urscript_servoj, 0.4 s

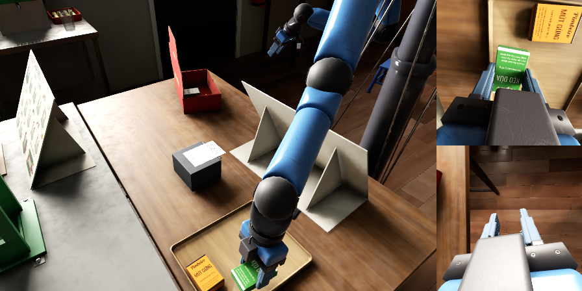R joints -11 -23 127 -17 -77 32, 398 -216 157, 49 -19 -85, -36 -93 0, 40. L joints 86 34 46 3 -74 -32, 131 775 60, 6 9 -99, 81 -58 0, 51. Torso joints 771. Base. Camera 61 1108 676, 33 -70 -63, -90 -43 0
servoj([-0.1968, -0.3952, 2.2088, -0.2942, -1.3378, 0.5639]) # right
rq_move(146) # right
servoj([1.5020, 0.5942, 0.7971, 0.0579, -1.2926, -0.5659]) # left
rq_move(116) # left
set_torso([0.771])
set_base([0.000, 0.000, 0.0000])

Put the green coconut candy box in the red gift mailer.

servoj([-0.1962, -0.3961, 2.2096, -0.2936, -1.3371, 0.5633]) # right
servoj([1.3319, 0.5711, 0.9514, -0.0114, -1.5524, -0.4198]) # left
rq_move(126) # left
set_base([0.000, 0.000, -0.0001])
